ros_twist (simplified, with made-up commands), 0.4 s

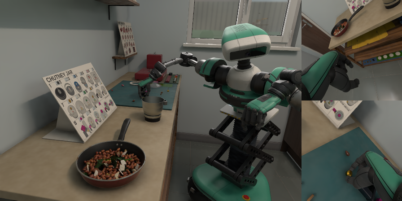R 463 -460 829, 0 1 -100, 85 -53 0, 5, tips 15 32 125, 16 61 125, 7 44 66, -10 41 58, -21 40 53. L 475 272 912, 0 -1 -100, -90 43 0, 22, tips 15 -21 124, 15 -73 126, 6 -43 74, -10 -40 66, -21 -39 59. Base. Camera 1206 612 1244, -57 -76 -32, -81 59 3

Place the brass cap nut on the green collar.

right_twist: {linear: {x: 0.013, y: 0.066, z: 0.118}, angular: {x: 0.00, y: -0.01, z: 0.68}}
right_gripper: {position: 0.000}
right_thumb: {thumb_x: 0.000, thumb_y: -0.016, thumb_z: 0.005}
right_index: {index_x: -0.004, index_y: 0.015, index_z: 0.007}
right_middle: {middle_x: 0.000, middle_y: 0.000, middle_z: -0.004}
right_ring: {ring_x: -0.002, ring_y: 0.003, ring_z: -0.003}
right_little: {little_x: -0.001, little_y: 0.002, little_z: 0.000}
left_twist: {linear: {x: 0.000, y: 0.000, z: 0.000}, angular: {x: 0.00, y: 0.00, z: 0.00}}
left_gripper: {position: 0.022}
left_thumb: {thumb_x: 0.000, thumb_y: 0.000, thumb_z: 0.000}
left_index: {index_x: 0.000, index_y: 0.000, index_z: 0.000}
left_middle: {middle_x: 0.000, middle_y: 0.000, middle_z: 0.000}
left_ring: {ring_x: 0.000, ring_y: 0.000, ring_z: 0.000}
left_little: {little_x: 0.000, little_y: 0.000, little_z: 0.000}
cmd_vel: {linear: {x: 0.000, y: 0.000}, angular: {z: 0.000}}
